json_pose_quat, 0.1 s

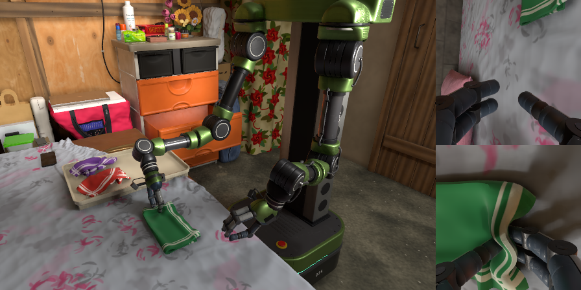R 597 -115 487, 1 20 -98, -4 -98 -20, 2, tips 0 -14 144, 12 5 146, -12 6 146. L 531 266 601, 81 -29 -51, -53 2 -85, 21, tips 0 20 145, 12 -18 147, -12 -18 147. Base. Camera 947 809 1192, -51 -75 -41, -82 57 0
{"right": {"position": [0.597, -0.115, 0.487], "rotation": [0.103, -0.994, 0.020, -0.003], "gripper": 0.002, "thumb": [0.000, -0.014, 0.144], "index": [0.012, 0.005, 0.146], "middle": [-0.012, 0.006, 0.146]}, "left": {"position": [0.531, 0.266, 0.601], "rotation": [0.251, -0.558, 0.668, -0.424], "gripper": 0.021, "thumb": [0.000, 0.020, 0.145], "index": [0.012, -0.018, 0.147], "middle": [-0.012, -0.018, 0.147]}, "base": [0.000, 0.000, 0.000]}

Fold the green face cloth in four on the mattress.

{"right": {"position": [0.597, -0.111, 0.496], "rotation": [0.107, -0.994, 0.020, -0.007], "gripper": 0.000, "thumb": [0.000, 0.010, 0.131], "index": [0.012, -0.017, 0.135], "middle": [-0.012, -0.014, 0.135]}, "left": {"position": [0.532, 0.266, 0.601], "gripper": 0.020, "middle": [-0.012, -0.019, 0.146]}}
